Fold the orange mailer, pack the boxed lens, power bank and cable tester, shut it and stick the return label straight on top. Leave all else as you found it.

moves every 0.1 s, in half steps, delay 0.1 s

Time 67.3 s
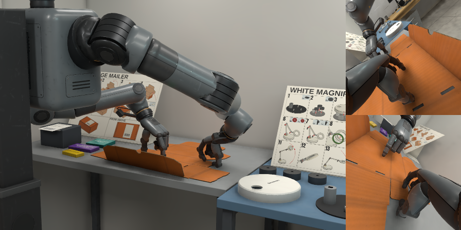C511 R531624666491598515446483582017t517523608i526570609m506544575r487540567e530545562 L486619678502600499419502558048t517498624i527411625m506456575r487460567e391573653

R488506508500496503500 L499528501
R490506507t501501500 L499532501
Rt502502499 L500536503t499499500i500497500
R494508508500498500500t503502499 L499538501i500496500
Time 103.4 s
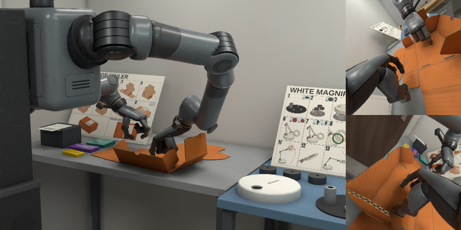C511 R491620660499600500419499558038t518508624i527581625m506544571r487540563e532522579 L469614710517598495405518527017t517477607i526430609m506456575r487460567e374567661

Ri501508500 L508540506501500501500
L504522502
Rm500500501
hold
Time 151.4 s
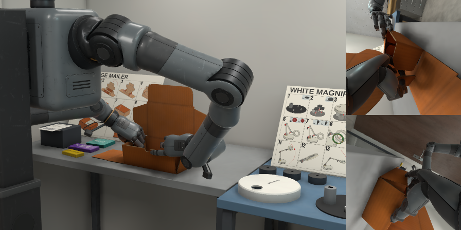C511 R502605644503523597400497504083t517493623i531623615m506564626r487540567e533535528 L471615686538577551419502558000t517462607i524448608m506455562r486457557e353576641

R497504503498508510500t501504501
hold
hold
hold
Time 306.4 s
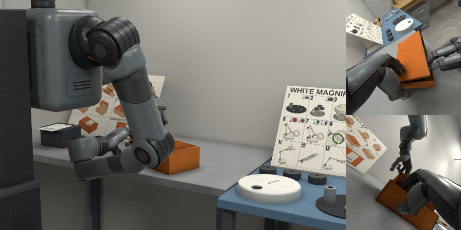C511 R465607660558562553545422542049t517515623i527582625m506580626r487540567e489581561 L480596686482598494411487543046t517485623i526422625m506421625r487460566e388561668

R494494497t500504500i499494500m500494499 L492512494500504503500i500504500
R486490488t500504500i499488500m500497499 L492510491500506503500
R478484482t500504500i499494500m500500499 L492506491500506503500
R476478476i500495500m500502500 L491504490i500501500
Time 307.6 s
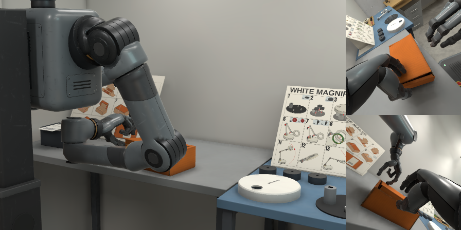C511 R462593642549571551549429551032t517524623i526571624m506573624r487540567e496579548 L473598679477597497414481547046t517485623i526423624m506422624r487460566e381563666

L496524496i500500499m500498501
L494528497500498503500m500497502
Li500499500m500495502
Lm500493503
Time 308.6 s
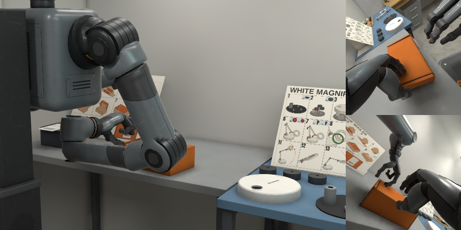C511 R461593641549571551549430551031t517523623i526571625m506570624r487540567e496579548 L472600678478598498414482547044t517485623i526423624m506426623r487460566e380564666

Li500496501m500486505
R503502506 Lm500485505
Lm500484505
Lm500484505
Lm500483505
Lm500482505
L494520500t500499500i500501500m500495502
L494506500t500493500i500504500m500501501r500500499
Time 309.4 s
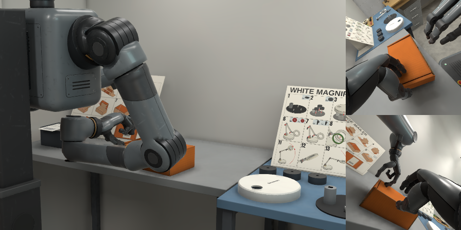C511 R461593641549571551549430551031t517523623i526571625m506570624r487540567e496579548 L472600678479598499414482547045t517485623i526422625m506425623r487460566e380564666

L494494500t501485498i499509498m500505499r500500497
L496482498t502477496i499512498m500510498
L487466506501496499500t500503501i500499500m500500501r500500501
L468458521505492493500t499510502
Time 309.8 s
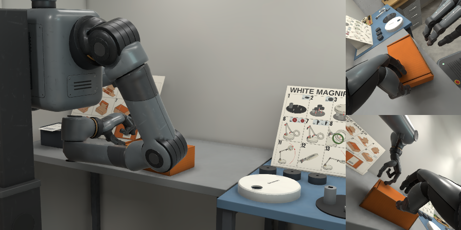C511 R462593642549571550549430552031t517523623i526571625m506570624r487540567e496579548 L472598678476597498414480547025t518471622i526430624m506429623r487460564e380563666

R500500500 L462466529506484486500
L467480527510476478500i500498500r500500501
L475494523514470471500m500499500
L481500517516466467500
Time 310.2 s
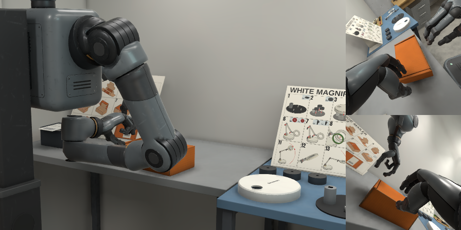C511 R462593642549571550549430552031t517523623i526571625m506570624r487540567e496579548 L465591684487599501407487535039t517481624i526425625m506426625r487460566e369564665

R510496505496494501500 L482500516517466466500
R526488517484482501500 L481502517517466466500
R542484529474472501500 L484504518517464466500
R551480535470466503500e575452497 L485506519517464466500
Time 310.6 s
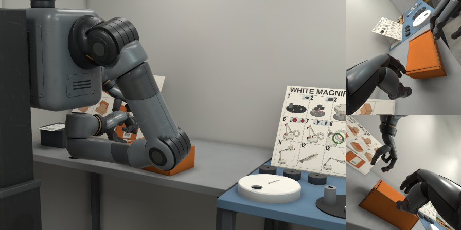C511 R464592644546574549546433558031t517523623i526571625m506570624r487540567e500577547 L461591689510599513401509509039t517481624i526425624m506425625r487460566e354570652

R553478535469464504500e578444500 L483504520517464466500
R552476534469466504500e571440501 L481504517517464466500
R551476535470466503500 L477504516519466464500e501532378
R549476537469464501500 L475504517519466464500
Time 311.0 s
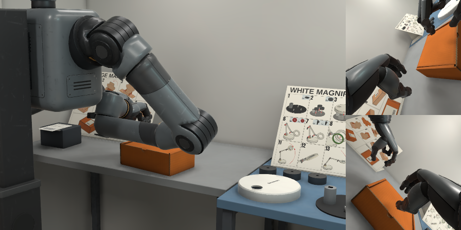C511 R475588651532586540528451583031t517523623i526571625m506570624r487540567e516566547 L457592694529590531408535484040t517481624i526425624m506425625r487460566e347577631

R551478532467464503500 L468506515517464466500
R551480530469466504500 L460506515517464466500
R554480524469466504500 L437506511516466467500
R557478513469464504500 L408504502514468471500
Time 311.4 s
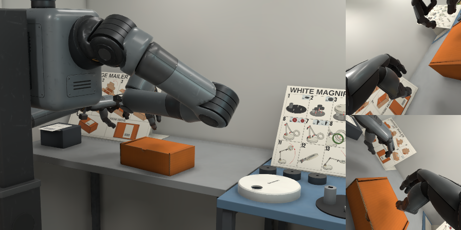C511 R486584658522594526503473596031t517523623i526571625m506570624r487540567e529549550 L449592698540575552427561468040t517481624i526425624m506425625r487460566e352581603

R570478491469464504500 L388502496513470472500
R587480465466464504500 L383500492513474472500
R599482443466464504500 L384500491513474475500
R600482432466464504500 L386502493513474475500
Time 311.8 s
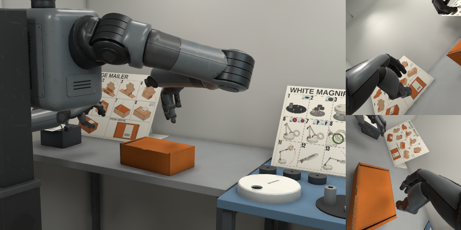C511 R501580656515599506475498597031t517523623i526571625m506571624r487540567e538527547 L426592698541560568450578462040t517481624i526425624m506425625r487460566e348574582

R590486432469466504500 L387502494511474474500
R575492440473470503500 L388502496511474474500
R550496457480480502500 L394504496511476477500
R521500481 L407504498508478479500
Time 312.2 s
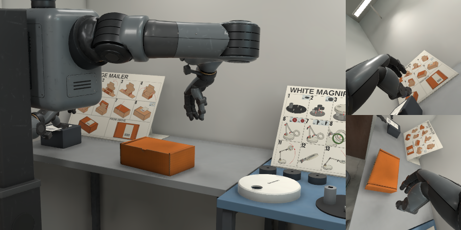C511 R521577641514598488451517585031t517523623i526571625m506571624r487540567e539512540 L400591697536546581473589462040t517481624i526425624m506425625r487460566e345566571

R503504494494498500500 L435504499505484485500
L472504501
R500502500
hold
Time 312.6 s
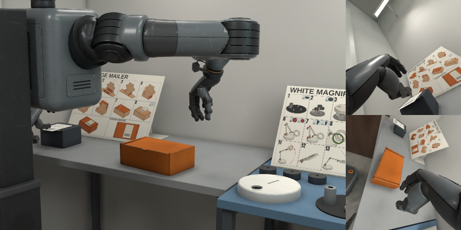C511 R524576639515598484447521582031t517523623i526571625m506571624r487540567e539511539 L385591696531538587487593464040t517481624i526425624m506425625r487460566e345564567

hold
L501500499
R499500499
R499502496 L500500500
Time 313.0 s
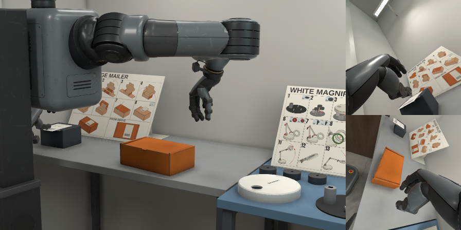C511 R524576639515598484447521582031t517523623i526571625m506571624r487540567e539511540 L386591696531538587487592464040t517481624i526425624m506425625r487460566e345564567

hold
hold
hold
L487516512
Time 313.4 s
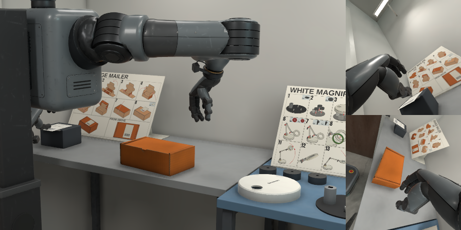C511 R524577638515598484447521582031t517523623i526571625m506571624r487540567e539511539 L386591696531538587487592464040t517481624i526425624m506425625r487460566e345564567

L473532524
L466540531
L463542533
L467542535e476514546
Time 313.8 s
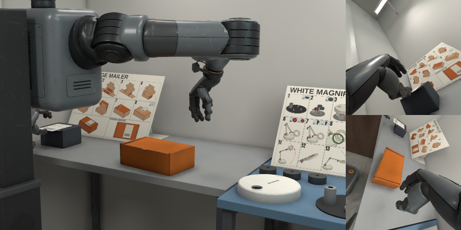C511 R523577638514598484447521582031t517523623i526571625m506571624r487540567e539511539 L380598701531538587487593464040t517481624i526425624m506425625r487460566e343566573

L473538535e478512547
L487524536e491514541
L501512537
L510506534
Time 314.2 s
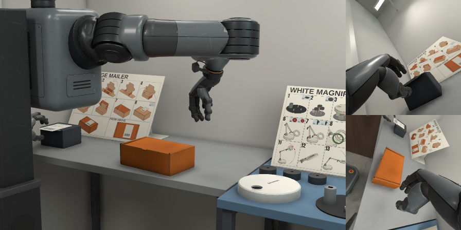C511 R523577638515598484447521582031t517523623i526571625m506571624r487540567e539511539 L375605709531538587488593464040t517481624i526425624m506425625r487460566e339569583

L513502529
L508500517
hold
R499498499
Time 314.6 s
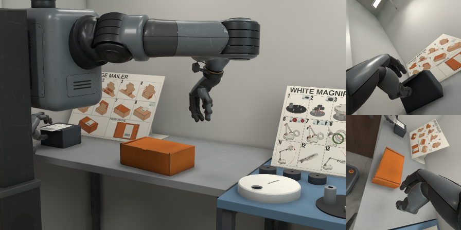C511 R524577638514598484447521582031t517523623i526571625m506571624r487540567e539511539 L377606715531538587488592464040t517481624i526425624m506425625r487460566e340572588

hold
L501500499t500496500i500502500m500503500
Lt500494500i500504500m500506500
Lt500494500i500504500
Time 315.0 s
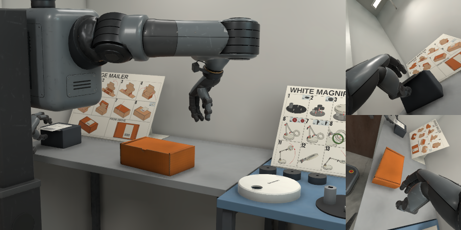C511 R523577638515598484447521582031t517523623i526571625m506571624r487540567e539511539 L377605714531538587488592464037t517480624i526426624m506427625r487460566e340572588

Lt500495500i500504500m500506500
Lt500495500i500504500m500506500
Lt500495500i500504500m500506500
Lt500496500i500504500m500506500
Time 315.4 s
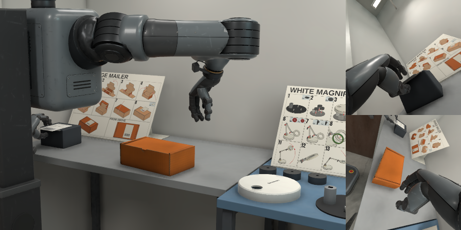C511 R523577638515598484447521582031t517523623i526571625m506571624r487540567e539511539 L377605714531538587488592464024t517473624i526431624m506434625r487460566e340572588

Lt500495500i500504500m500506500
Lt500495500i500504500m500506500
Lt500495499i500504500m500506499
Lt500495499i500504500m500506499
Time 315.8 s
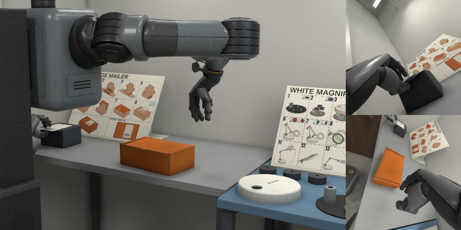C511 R523577638515598484447521582031t517523623i526571625m506571624r487540567e539511539 L377605714531538587488592464012t517467624i525436624m506442625r487460566e340572588

Lt500495500i500504500m500506500
Lt500497500i500505500
Lt500497500i500505500m500501500
Lt500501500i500505500m500499499
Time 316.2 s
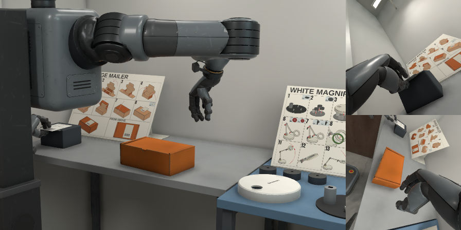C511 R523577638515598484447521582031t517523623i526571625m506571624r487540567e539511539 L377605714531538587487592464003t517464624i525441625m506447625r487460566e340572588

Li500505500
Li500505500
Lt500496499i500501499m500502499
Lt501491497i500502498m500504498r500500498
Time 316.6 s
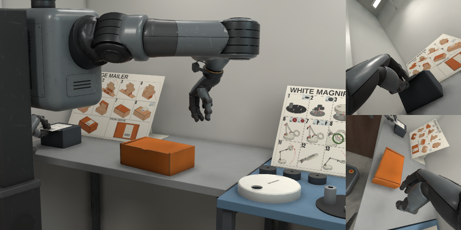C511 R523577638515598484447521582031t517523623i526571625m506571624r487540567e539511539 L377605714531538587488592464002t517464624i524446625m506446624r487460566e340572588

Lt501486496i500504498m500506498r500500497
Li500505498m500507497
Lr500500497e478490509
L500502500r500500497e458480519
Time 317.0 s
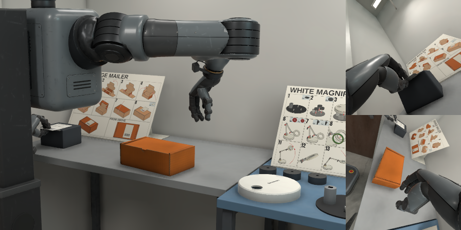C511 R523577638514598484447521582031t517523623i526571625m506571624r487540567e539511539 L377605714531538587487593464000t517461623i524446624m506446624r487460564e340572588

Le451474526
L501504499r500500497e449470530
Le450468534
Lr500499497e450466540
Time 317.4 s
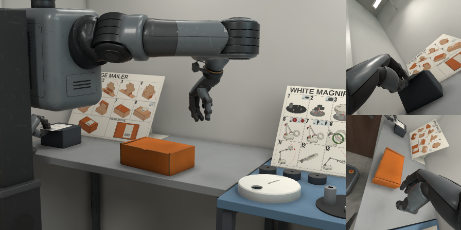C511 R523577638515598484447521582031t517523623i526571625m506571624r487540567e539511539 L377605715531537588488593465000t516460623i524446624m506446624r487460560e330567593

L500502497e451462544
Le455460549
L502504496t502491496m500508496r500499498e459458556
L502504496497500500500e464456562
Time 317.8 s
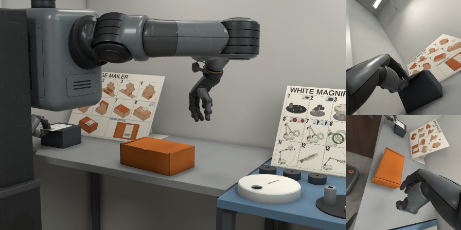C511 R523577638514598484447521582031t517523623i526571625m506571624r487540567e539511539 L377605715531537588488593465000t516460623i524446624m506446624r487459558e320559603

Le468454566
L499502493e476456560
L495492486e481464530
L491480478
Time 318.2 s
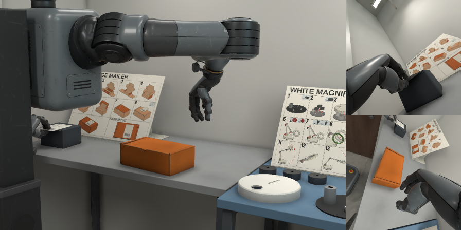C511 R524577638514598484447521582031t517523623i526571625m506571624r487540567e539511539 L377605715530537588487593465000t517460623i524446624m506446624r487458556e313550617

L490468468
L492456467
L500452473
L510450481
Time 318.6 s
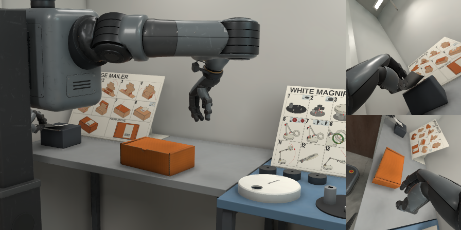C511 R523576638515598484447521582031t517523623i526571625m506571624r487540567e539511539 L375597709530538587487593464000t517460622i524446624m506449623r487458556e309542615

L519448483
L529448479500502500500e489472491
L543460472500504500500e494484497
L559474463501506499500e503506497
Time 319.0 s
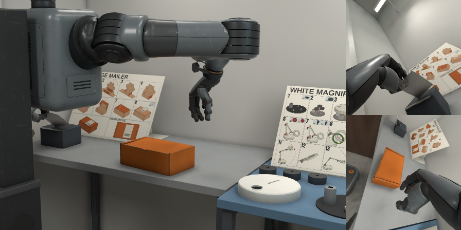C511 R523577638514598484447521582031t517523623i526571625m506571624r487540567e539511539 L380586704531538587487592464000t517460622i524446624m506449623r487458556e306535611

L579488453501508499500e510526496
L595496447500510500500e514538498
L601498444500510500500e518546502
L601498442500512500500
